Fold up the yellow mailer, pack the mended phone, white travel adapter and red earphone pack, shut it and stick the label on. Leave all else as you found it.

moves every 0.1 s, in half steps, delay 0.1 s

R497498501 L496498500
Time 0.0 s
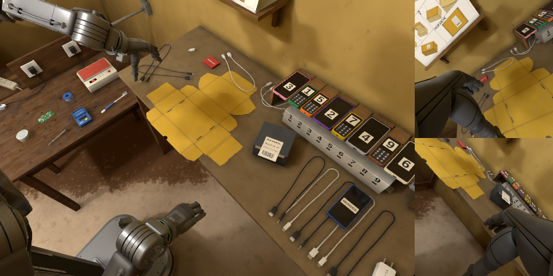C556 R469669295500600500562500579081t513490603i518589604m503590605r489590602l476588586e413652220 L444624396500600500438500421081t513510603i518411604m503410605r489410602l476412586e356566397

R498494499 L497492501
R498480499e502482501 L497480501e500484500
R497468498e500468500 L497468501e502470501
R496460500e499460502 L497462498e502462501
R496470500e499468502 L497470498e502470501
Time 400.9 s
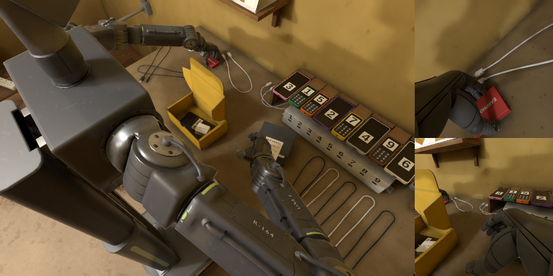C556 R515667352447570548565496576058t513504605i518574605m503574605r489575602l477573592e531600249 L488697487500600500423500436045t513490605i518433605m503433605r490432602l477437592e405624444

L498416499
L498410499
L497410497
L497414497
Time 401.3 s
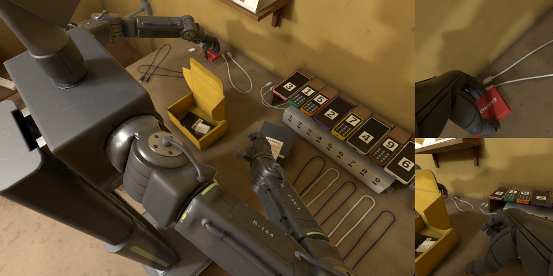C556 R515667352447570548565496576058t513504605i518574605m503574605r489575602l477573592e531601248 L488684487500600500423500436045t513490605i518433605m503433605r490432602l477437592e401618447

L498436499
L498464499
L498484499
hold
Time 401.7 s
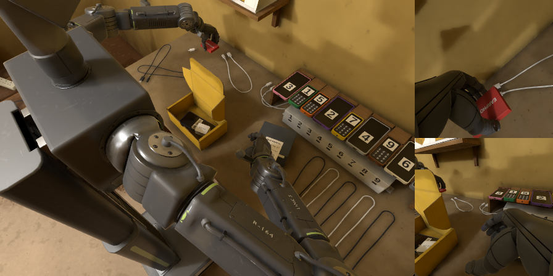C556 R515667352447570548565496576058t513504605i518574605m503574605r489575602l477573592e531601248 L488675487500600500423500436045t513490605i518433605m503433605r490432602l477437592e400615448

hold
hold
B498502500
B492510500
B483520500
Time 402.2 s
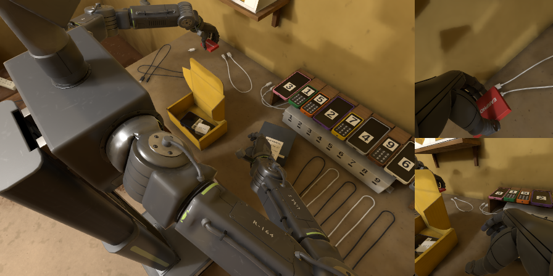C556 R514667352447570548565497576058t513504605i518574605m503574605r489575602l477573592e529601249 L487675487500600500423500436045t513490605i518433605m503433605r490432602l477437592e398615449

B475530501
B468539501
B463545501
B460548501
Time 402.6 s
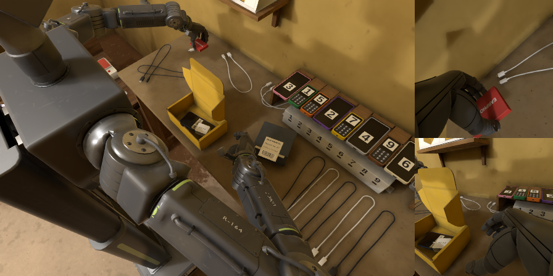C556 R496667355447570548564496576058t513504605i518574605m503574605r489575602l477573592e510601253 L469675490500600500423500436045t513490605i518433605m503433605r490432602l477437592e377615452

B459549501
B461547500
B464543500
B470536501
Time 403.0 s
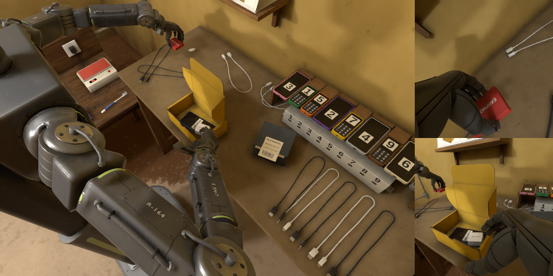C556 R473667360447571548564496576058t513504605i518574605m503574605r489575602l477573592e490601256 L445675495500600500424500436045t513490605i518433605m503433605r490432602l477437592e358615456

B477528501
B485518500
hold
hold
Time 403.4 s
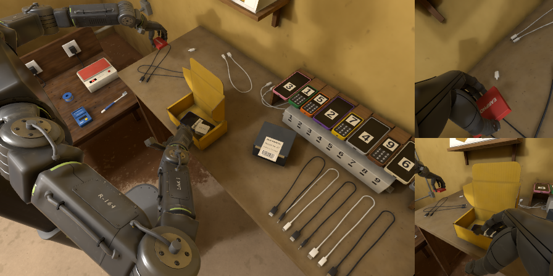C556 R456666363448571547564496577058t513504605i518574605m503574605r489575602l477573592e474601260 L428675498501600500424500435045t513490605i518433605m503433605r490432602l477437592e341615459

hold
hold
hold
hold
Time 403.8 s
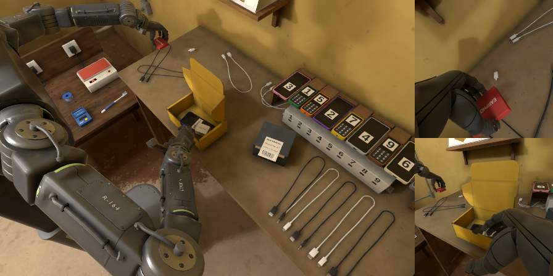C556 R458667362447570548564497577058t513504605i518574605m503574605r489575602l477573592e474601259 L430675498500600500424500436045t513490605i518433605m503433605r490432602l477437592e342615459

hold
hold
hold
Lt501484498m501505500r499502499
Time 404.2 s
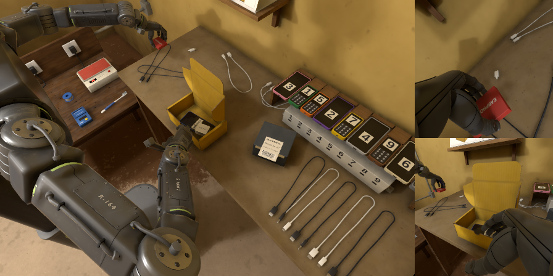C556 R457667363447571547564496577058t513504605i518574605m503574605r489575602l477573592e474601260 L429675498500600500424500435045t513490605i518433605m503433605r490432602l477437592e341615459

hold
hold
L502494454493494502500
L507492411488490505500
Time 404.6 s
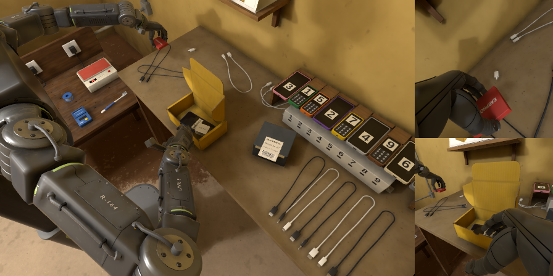C556 R457667363447570547564496577058t513504605i518574605m503574605r489575602l477573592e474601259 L429675498500600500424500435045t513490605i518433605m504433606r489433602l477437592e341615459

L510490376482486509500
L511488363479484509500
L510488357479486509500
L509490353479490506500
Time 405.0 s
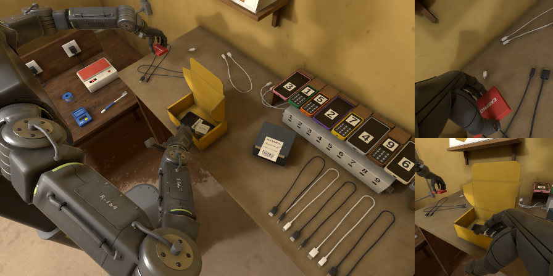C556 R457667363447570547564497577058t513504605i518574605m503574605r489575602l477573592e474601259 L431674482497600492428493431045t513490605i518433605m504433606r489433602l477437592e341616458

L509492353482498503500
L509494353484508497500e509514495
L506498353488520493500
L504502355490530487500
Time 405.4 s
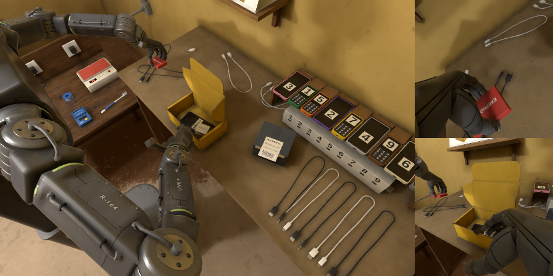C556 R457667362447570547564497577058t513504605i518574605m503574605r489575602l477573592e474601260 L433673460496598483430485430045t513490605i518433605m504433606r489433602l477437592e342619457

L503504359491538482500
L504506365494542479500
L504506368495544478500
L507508370495544478500
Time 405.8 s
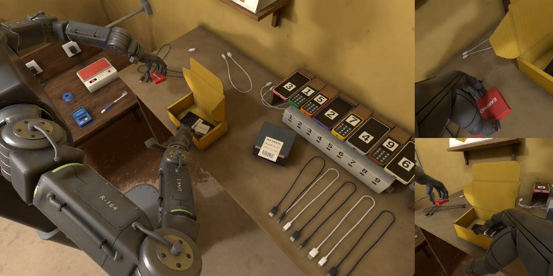C556 R457667362447570547564496577058t513504605i518574605m503574605r489575602l477573592e474601259 L434673438500598479418488444045t513490605i518433605m504433606r489433602l477437592e341622456

L520508373497540479500
L537508375497534482500e548542477
L561508384497522487500e575546469
L579508394e600548461
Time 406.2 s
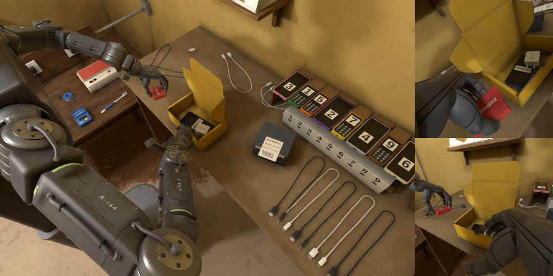C556 R457667362447570547564496577058t513504605i518574605m503574605r489575602l477573592e474601260 L437675418506597477407497464045t513490605i518433605m504433606r489433602l477437592e344628453

L592508413504506498500
L598510430510502503500
L596512463523502506500
L590516495534500510500
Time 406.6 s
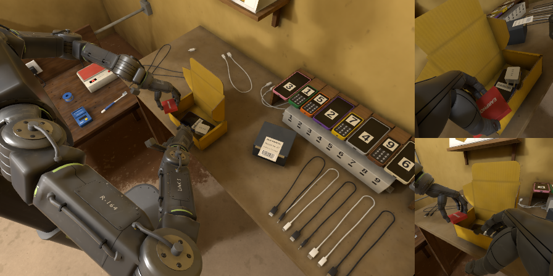C556 R457667362447570548564496577058t513504605i518574605m503574605r489575602l477573592e474601260 L450676403507597478405500469045t513490605i518433605m504433606r489433602l477437592e360635446

L575530516536500510500
L558546525532500509500
L536564520523500506500
L517574514e519514474
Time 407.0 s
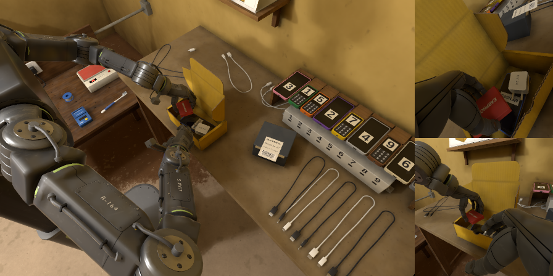C556 R457667362447570548564496577058t513504605i518574605m503574605r489575602l477573592e474601260 L464681404501600494405499469045t513490605i518433605m504433606r489433602l477437592e376636440

L503570505e505516481
L497556503
L496542502
L497532500
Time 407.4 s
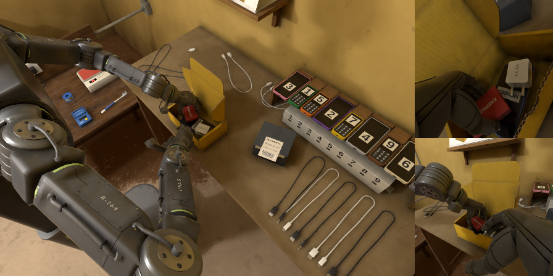C556 R457667362447570548564496577058t513504605i518574605m503574605r489575602l477573592e474601260 L466692405499600500405499469045t513490605i518433605m504433606r489433602l477437592e378638436

L497522500t500484498m500505499r501502500
hold
hold
hold
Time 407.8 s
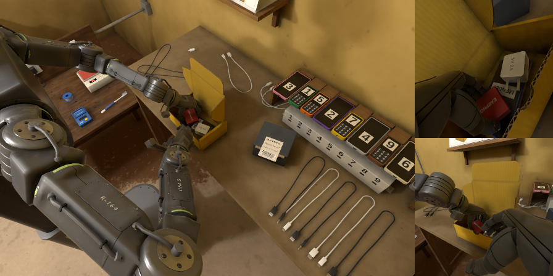C556 R457667362447570548564496577058t513504605i518574605m503574605r489575602l477573592e474601259 L466696405500600500405500469045t513490605i518433605m503433606r489433602l477437592e378639435

hold
hold
L497500503
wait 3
Lt500488499i499507499m500503499r500501500
Lt500496500i500502500m500501500
Lt500501500i500499500m500499500r500499500l500499500
Lt500501500i500499500m500499500l500498500
Lt500501500i500498500m500498500r500498500l500497500
Lt500502500i500498500m500497500r500497500l500497500
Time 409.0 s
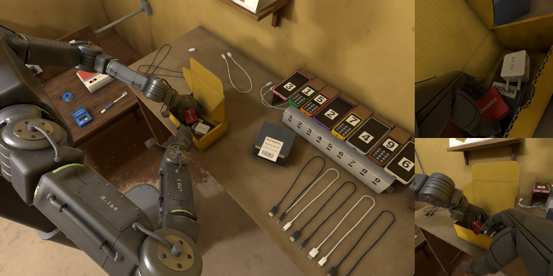C556 R457667362447570548564496577058t513504605i518574605m503574605r489575602l477573592e474601260 L466696406500600500405500469049t513493605i518431605m503431606r490431602l477435592e378639435

Lt500505500i500494500m500494500r500494500l500493500
L497498500t500506500i500494500m500493500r500493500l500490500
Lt500503500m500495500
hold
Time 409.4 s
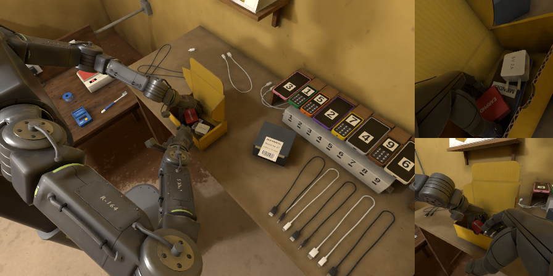C556 R457667362447570548564496577058t513504605i518574605m503574605r489575602l477573592e474601259 L466696406500600500405500469060t513497605i518425605m503425606r489425602l477426592e378640435

Ll500497499
Ll500498499
L497496500
L497488500
L497476500
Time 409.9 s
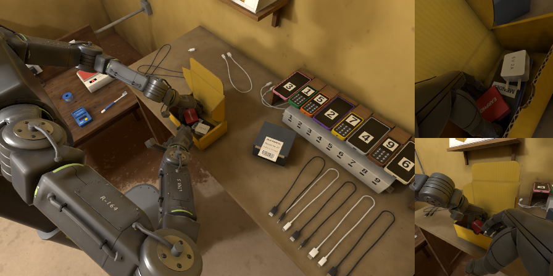C556 R457667362447570548564496577058t513504605i518574605m503574605r489575602l477573592e474601259 L466696406500600500405500469061t513497605i518425605m503424606r489424602l477423591e378639435

L497462500
L496450499
L493430496498500499500
L484416491494500498500e497474526
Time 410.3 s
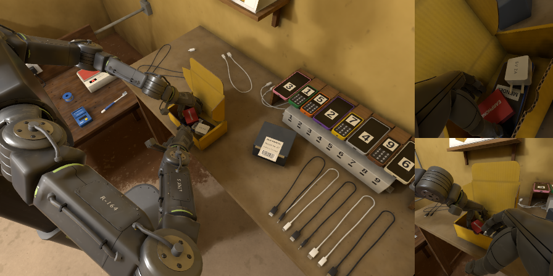C556 R457667362447570548564496577058t513504605i518574605m503574605r489575602l477573592e474601259 L466691406500600500405500469061t513497605i518425605m503424606r489424602l477422591e378638436

L464420483484500494500e473480532
L441434477471500491500e445490537
L419450481462500486500
L405458496459498487500
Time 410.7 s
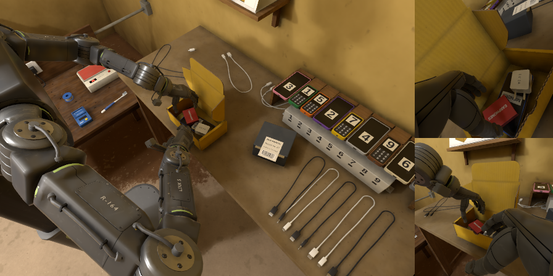C556 R457667362447570548564496577058t513504605i518574605m503574605r489575602l477573592e474601260 L462680403502600494405500469061t513497605i518425605m503424606r489424602l477422591e374635441

L397462526465498486500
L393466556473496488500
L391468580481496489500
L395468587486496491500e358432545
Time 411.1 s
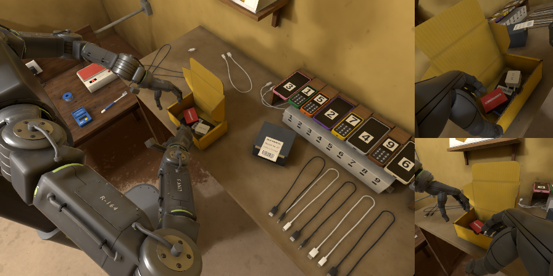C556 R457667362447570548564496577058t513504605i518574605m503574605r489575602l477573592e474601259 L447673405510596475405502468061t513497605i518425605m503424606r489424602l477422591e356634448

L422476568e398440532
L454486540495498496500
L481494516
hold
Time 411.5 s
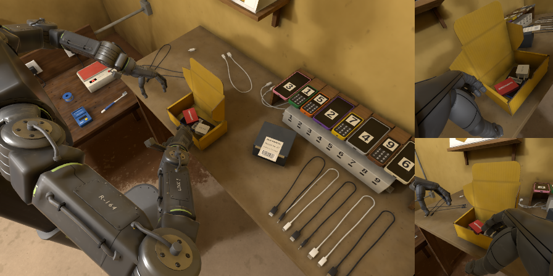C556 R457667363447570548564496577058t513504605i518574605m503574605r489575602l477573592e474601260 L434669416515594469406504466061t513497605i518425605m503424606r489424602l477422591e337625454

hold
hold
R536482501501502493500t500502500i500497500m500497500r500497500l500500499 L496502517487504494500t500503500i499496500m500497500r500497500l500497499
R574464505502506486500t500508500i500492500m500492500r500492500l500494499 L494506535472510490500t500504500r500496500
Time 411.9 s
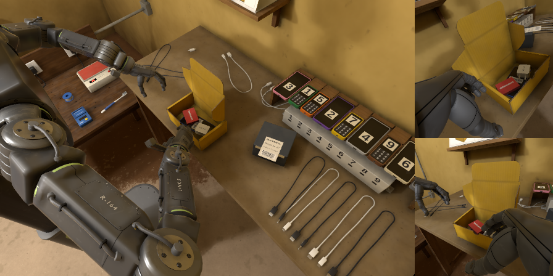C556 R457667362447570548564496577058t513504605i518574605m503574605r489575602l477573592e474601260 L434669417515594469406504466061t513497605i518425605m503424606r489424602l477422591e336625454

R606450508504508480500t499511500i500488500m500488500r500488500l499491499 L494508550460512485500
R619444511504510477500t499511500i500495500m500495500r500495500l499493499 L496506557456514481500i500499500
R623442509505510475500t500503500i500495500m500495500r500495500l499499499 L498504561454512480500
R626440509505510475500t500503500l500499500 L500506565456508478500e487496500
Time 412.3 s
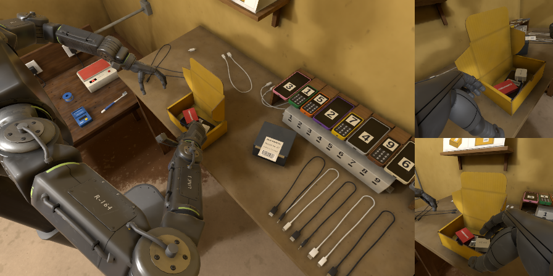C556 R471661364455574550566490574038t512514605i518564605m503564605r489565602l477564592e474596259 L433670422517586452404504472068t513501605i517421605m503421606r489420602l477419590e332620456

R623438512505510475500t501507498i500495499m500497499l500499500 L502506567456508478500
R615436521502512476500t500502500i500499500m500499500l500499500 L501506564454508477500
R590432545498512477500 L501504558452510476500
R560430571494512482500 L505504556452510476500
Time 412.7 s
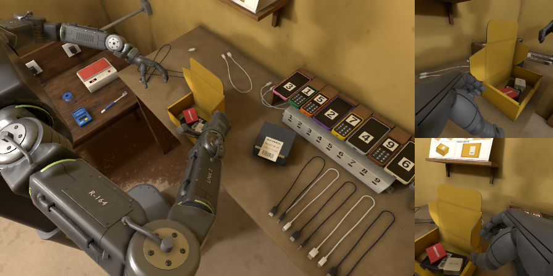C556 R490652366467578554568480571030t513519604i518560605m503562605r489563602l477563592e476590261 L434671431522570432403506476068t513501605i517421605m503421606r489420602l477419590e331621455

R524432593491512489500 L526506553456502478500
R496436607490512494500 L551510551459492484500
R479438613487512497500 L578512544464480490500
R473442613487512497500 L591512538471474497500
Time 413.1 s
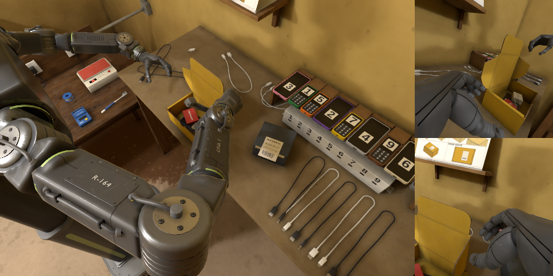C556 R497641381477583551571478567033t513517605i518562605m503562605r489562602l477563592e484583275 L439672440528547416404512475068t513501605i517421605m503421606r489420602l477419590e340634448

R470450611487512497500 L572508524482478500500
R471464603488510498500 L542504512
R470490582e520484600
R474518559e514502577
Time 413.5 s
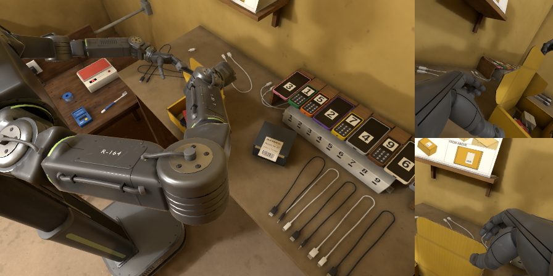C556 R494635396480586547575482564033t513517605i518562605m503562605r489562602l477563592e488579288 L449673444536537415407509464068t513501605i517421605m503421606r489420602l477419590e347637446

R477540540498502499500
R482548527
R487538515
R491522508
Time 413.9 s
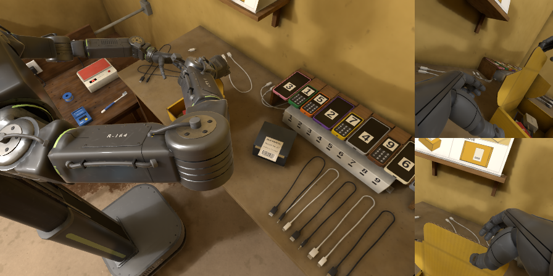C556 R491640405482587546576483563033t513517605i518562605m503562605r489562602l477563592e490581299 L450673445537537415407509463068t513501605i517421605m503421606r489420602l477419590e347637446

hold
hold
hold
hold
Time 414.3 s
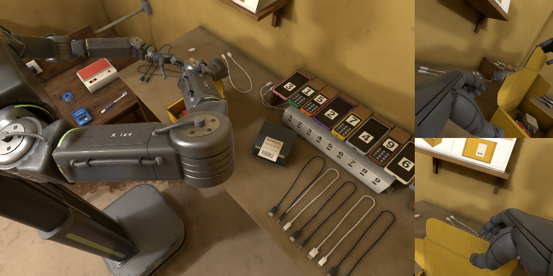C556 R490642405482587546576483563033t513517605i518562605m503562605r489562602l477563592e491582300 L450673445537537415407509463068t513501605i517421605m503421606r489420602l477419590e347637446

hold
hold
L500498497
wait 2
Rt500506500i500495500m500495500r500494500l500495500 L500498497
hold
Rt500506500i500495500m500495500r500494500l500495500
Rt500505500i500495500m500495500r500494500l500495500
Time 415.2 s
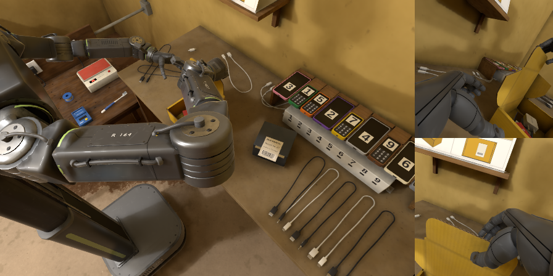C556 R490642405482587546576483563025t513521605i518558605m503558605r489558602l477560592e491582300 L450673444537537415407509463068t513501605i517421605m503421606r489420602l477419590e347637446

Rt500505500i500495500m500495500r500494500l500495500
Rt500505500i500495500m500495500r500494500l500495500
Rt500505500i500494500m500495500r500494500l500495500
Rt500506500i500494500m500495500r500494500l500495500
